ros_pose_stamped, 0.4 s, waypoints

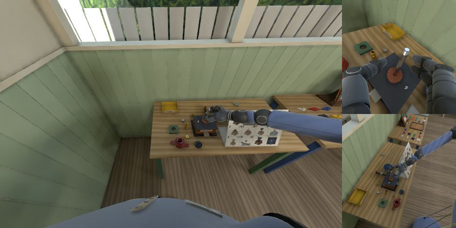R 766 -218 951, 57 58 -59, 78 -61 15, 64, tips 0 -44 177, 15 43 178, -15 42 178. Base. Camera 134 0 1615, 67 8 -74, 11 -99 -1
pose: {position: {x: 0.7664, y: -0.2180, z: 0.9514}, orientation: {x: -0.785, y: -0.420, z: -0.434, w: 0.137}}
gripper: {position: 0.0636}
thumb: {thumb_x: 0.0000, thumb_y: -0.0436, thumb_z: 0.1766}
index: {index_x: 0.0152, index_y: 0.0427, index_z: 0.1778}
middle: {middle_x: -0.0152, middle_y: 0.0425, middle_z: 0.1783}
base: {forward: 0.0000, left: 0.0000, turn_left: 0.000}

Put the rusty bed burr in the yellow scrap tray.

pose: {position: {x: 0.7630, y: -0.2172, z: 0.8742}, orientation: {x: -0.785, y: -0.419, z: -0.436, w: 0.134}}
gripper: {position: 0.0634}
index: {index_x: 0.0152, index_y: 0.0426, index_z: 0.1778}
middle: {middle_x: -0.0152, middle_y: 0.0425, middle_z: 0.1782}
